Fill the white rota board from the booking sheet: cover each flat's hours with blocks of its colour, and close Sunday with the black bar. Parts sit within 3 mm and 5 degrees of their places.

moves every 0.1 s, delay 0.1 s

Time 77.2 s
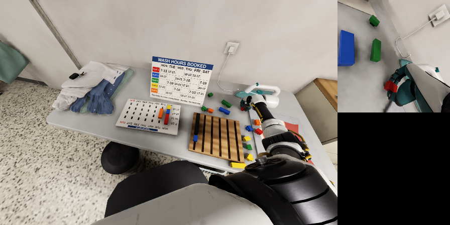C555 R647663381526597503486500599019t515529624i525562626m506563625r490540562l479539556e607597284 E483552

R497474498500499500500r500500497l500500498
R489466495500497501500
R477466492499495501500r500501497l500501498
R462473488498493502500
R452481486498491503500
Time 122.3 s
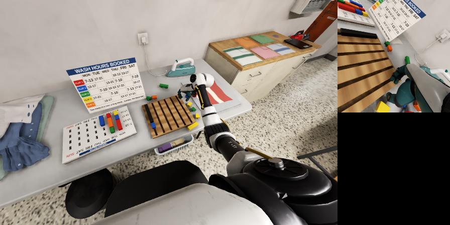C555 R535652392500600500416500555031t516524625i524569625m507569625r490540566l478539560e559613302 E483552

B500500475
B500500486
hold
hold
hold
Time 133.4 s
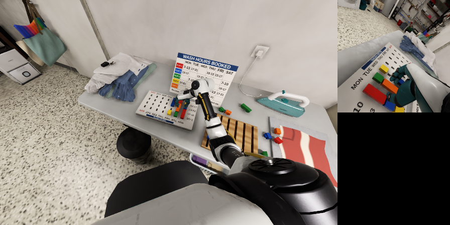C555 R529648371499600502404498528030t515524625i524569625m507570625r490540563l478540557e567620292 E483552

R556500510500498500500r500500502
R555500509500498500500l501500501
R553500509499498499500r500500501
R545500507
R534499506500499500500l500499501
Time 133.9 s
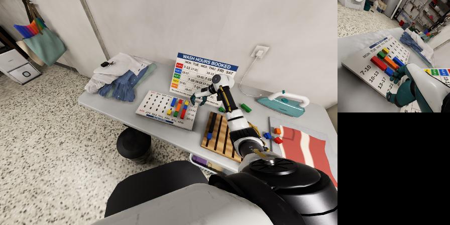C555 R559649377500600500403500524030t515524625i524569625m507570625r490540566l479540559e585609295 E483552

R519499502
hold
R500498498500500499500
hold
hold
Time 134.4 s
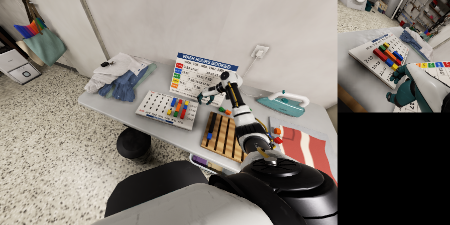C555 R568649379500600500403500523030t515524625i524569625m507570625r490540566l478539560e588605297 E483552

B500500498
B500500491
R499498499 B500500480
B500500469
B500500459
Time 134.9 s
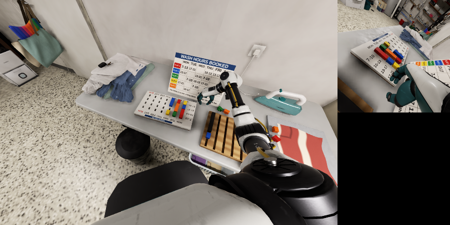C555 R568649379500600500403500523030t515524625i524569625m507570625r490540566l478539560e588605297 E483552

B500500450
B500500443
B500500434
B500500429
B500500423
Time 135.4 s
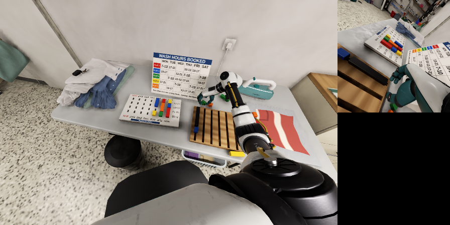C555 R568649379500600500403500523030t515524625i524569625m507570625r490540566l478539560e588605297 E483552

B500500421
B500500418
B500500419
B500500419
B500500422
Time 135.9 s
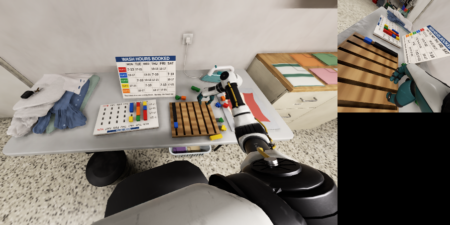C555 R568649379500600500403500523030t515524625i524569625m507570625r490540566l478539560e588605297 E483552

B500500427
B500500432
B500500439
B500500446
B500500455
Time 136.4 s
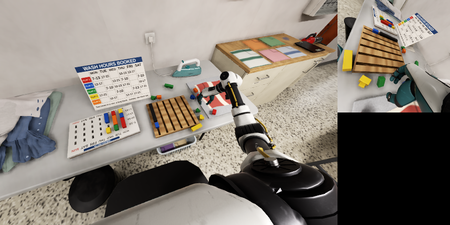C555 R568649379500600500403500523030t515524625i524569625m507570625r490540566l478539560e589605296 E483552

B500500465
B500500476
B500500487
hold
hold
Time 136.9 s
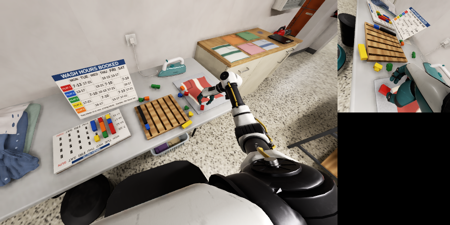C555 R568649379500600500403500523030t515524625i524569625m507570625r490540566l478539560e588605298 E483552

hold
hold
hold
R499507499t500498500i500502500m500502500
R499516499500499500500
R498521499
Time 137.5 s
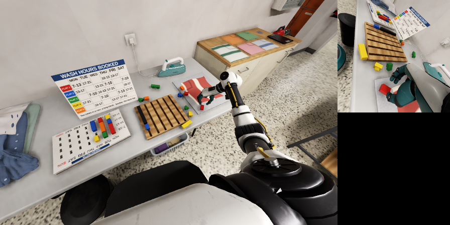C555 R568650379500600500403500523031t515524625i524569625m507570625r490540566l478539560e588605298 E483552

R499519500
R499515499
R499511499
R500506499
hold
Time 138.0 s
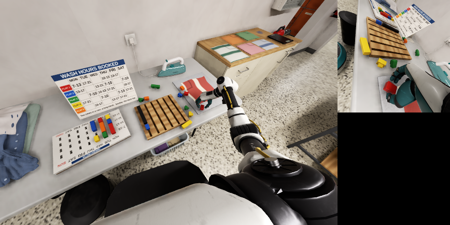C555 R568659379500600500403500522034t515522625i524571625m507571625r490540566l478539560e584607298 E483552

hold
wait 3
R499497498
hold
R500497498
hold
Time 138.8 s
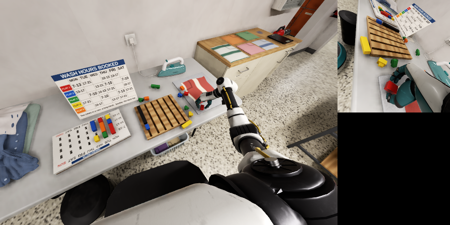C555 R568660379500600500403500522034t515522625i524571625m507571625r490540566l478539560e584607298 E483552

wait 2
Rt500506500i500496500m500495500
hold
Rt500506500i500496500m500494500
Rt500505500i500496500m500494500
Rt500505500i500496500m500494500
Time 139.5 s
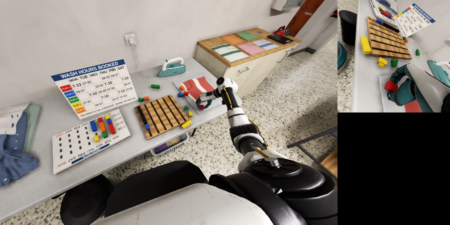C555 R568660379500600500403500522023t515528625i524567625m507566626r490540566l478539560e584607298 E483552

Rt500500499i500496500m500499499
Rt500505499i499499500m499497499
Rt501512497i499497499m499495498r500500498l501501498
Rt502519495i499495498m499492497r500500497
Rt502519494i499492497m500491496l501500497
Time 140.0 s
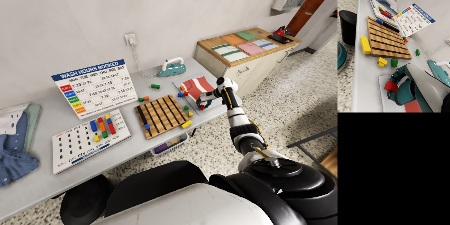C555 R568660379500600500403500522020t515530625i524565625m506564626r490540565l479539559e584607298 E483552

Rm500490496r500500497l500500497
R499496499r500500497
R499487499i499492498r500500497l500500498
R497476499r500500497l501501498
R485468499500500501500
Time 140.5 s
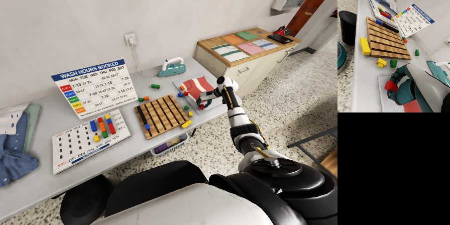C555 R568657379500600500403500522019t515531624i524565625m507564626r490540561l479540555e584607298 E483552

R469468498t501517495r500501497l500501498
R454476499499500503500
R447486499499500503500
R444494500499500503500r500501498l500501498
R443498500499500503500
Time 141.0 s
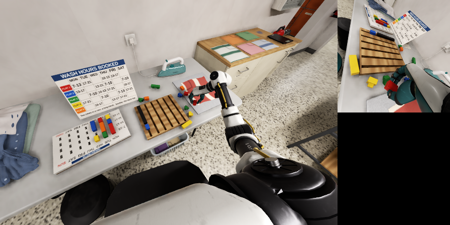C555 R550647379497600499403497523019t515530624i524565625m507564626r490541557l479541552e580609299 E483552

R443499500499500503500
R443500499499500503500r499502499
R443500499499500503500
R443501499499500503500
R444500500499500503500
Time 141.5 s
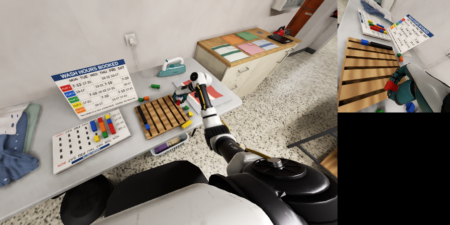C555 R522647379491600496403492523019t515530624i524565625m507564626r490543556l478542551e560615301 E483552

R444499500499500503500
R445500500499501503500
R446500499500501503500
R455500499500500502500
R465499499500500502500
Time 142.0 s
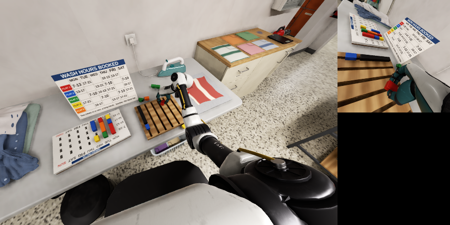C555 R497648379487599495403488523019t515530624i524565625m507564626r490543556l478542551e539614301 E483552

R481498499
hold
hold
R500499499t500517495
hold
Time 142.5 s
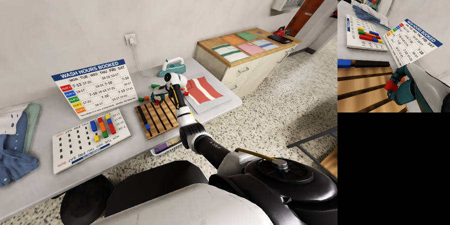C555 R488648379485599495404487523019t515530624i524565625m507564626r490543556l478542551e533613302 E483552

hold
B500500502
B500500510
B500500521
B500500533
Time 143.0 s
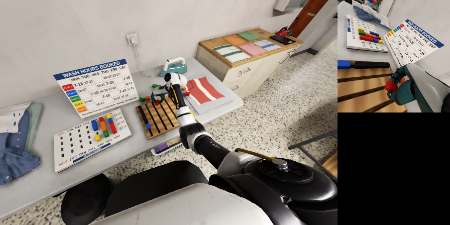C555 R488648379485599495404487523019t514530624i524564625m507564626r490543556l478542551e533613301 E483552

B500500544
B500500553
B500500562
B500500569
B500500574
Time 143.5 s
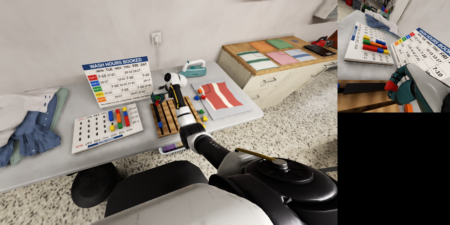C555 R488648379485599495404487523019t514530624i524564625m507564626r490543556l478542551e533613302 E483552

B500500577
B500500581
B500500582
B500500580
B500500576
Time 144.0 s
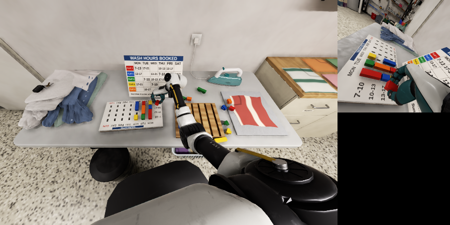C555 R488648379485599495404487523019t514530624i524564625m507564626r490543556l478542551e535613301 E483552

B500500571
B500500564
B500500557
B500500548
B500500538
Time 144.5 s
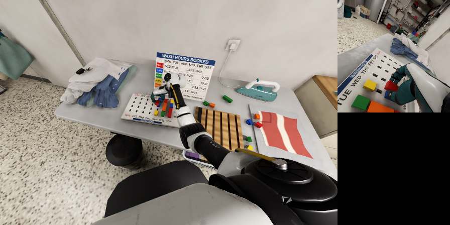C555 R488648379485599495404487523019t514530624i524564625m507564626r490543556l478542551e534613301 E483552

B500500526
B500500515
hold
hold
hold
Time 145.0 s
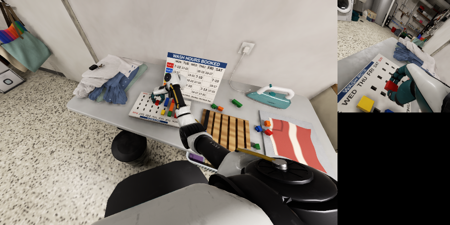C555 R488648379485599495404487523019t514530624i524564625m507564626r490543556l478542551e533613302 E483552

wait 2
R500500499
R501502499501500501500
R502504498
R502505498502500501500
R500504499
